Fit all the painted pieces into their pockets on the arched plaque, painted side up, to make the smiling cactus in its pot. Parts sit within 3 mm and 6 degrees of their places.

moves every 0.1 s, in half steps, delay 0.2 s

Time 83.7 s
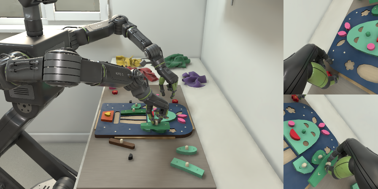C525 R515635481500600500593500537001t515536624i516558625m506544568r490541560l479540554e450557414 L532639550502600500416501555017t515476624i515430625m507457573r490458564l479461559e470568620

R434500591500498500500t501508498i501493498m500500498r499501498l500501499 L463516584502448499500r500501501
R436500586t501509498i501492498l500501498 L476526556501464502500
R447510569t501507498i501493498m500501498r500501498 L486524526501482502500
R463518548t501508497i501492497m500501498 L494516507503494501500
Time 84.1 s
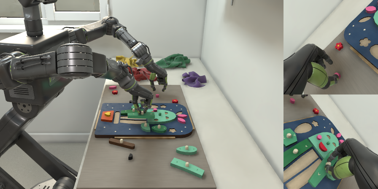C525 R499635504500600500592500538000t515536624i516558625m507544565r490542558l478541553e457556426 L523642572501600500401501512018t515476624i515430625m507457574r490460566l478461559e454573634

R479518525t501507498i501493498r500501499l500500499
R490512508t501504499i500496499 L499500498
R496506500m500499502r500500501l501499501
Rr500499502l501499502
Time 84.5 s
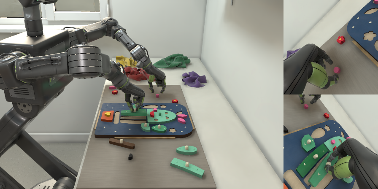C525 R494639512500600500592500538001t515536624i516558625m507545563r490543557l478541551e461559432 L522645573501600501400501509018t515476624i515430625m507457574r490460566l478461559e455573634

Rm500499502
hold
hold
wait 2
R499496496 L499496496
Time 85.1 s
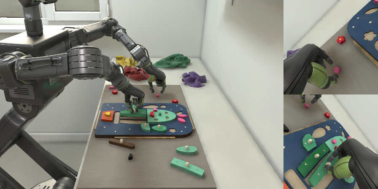C525 R494640512500600500592500538001t515535624i516558626m507544566r490542559l479540553e461560432 L522645573501600501400501509018t515476624i515430625m507457574r490460566l478461559e455573634

hold
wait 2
R497498499504502499500 L497504499t500499500i500502500
R496498500506506498500 L497508497498498501500t500494499i500506499m500500498r500500499l500500499
R496502500506506498500 L497514497t500499500i500501500m500499500r500500501l500500501
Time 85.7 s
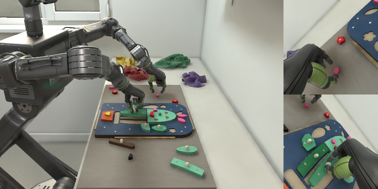C525 R494639511500600500592500538001t515535624i516558626m507544566r490542559l479540553e461560432 L522645573501600501400501509018t515476624i515430625m507457574r490460566l478461559e455573634

R497508499 L497516497t500495499i500504499m500500499r500500499l501500500
R497510499 L497514499t500501500i499500500m500500501r500500501l501500501
R497508499 L499508498t500496499i500505499m500500499r500500499l500500499
R497508499e503502507 L497504499t500503501i500498501m500500501r500500501l500501500
